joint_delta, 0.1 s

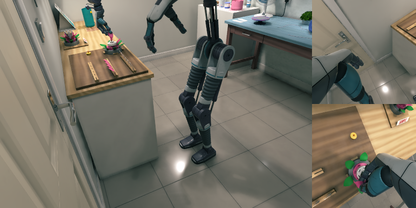R joints 92 84 -99 100 89 -85 77, 462 -552 979, -45 52 -72, 25 -70 -66, 0, tips 21 48 153, 34 68 154, 9 65 155. L joints 93 89 -79 139 78 -80 51, 419 350 1148, -30 0 -96, -96 0 30, 119, tips 22 14 152, 30 -130 154, 6 -130 154. Torso joints 554. Base. Camera 780 1089 1398, -30 -77 -56, -91 41 -7

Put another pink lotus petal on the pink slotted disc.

R486567508506513532606500t501505498i499498500m500497499 L500499500500500499500500 B500500500
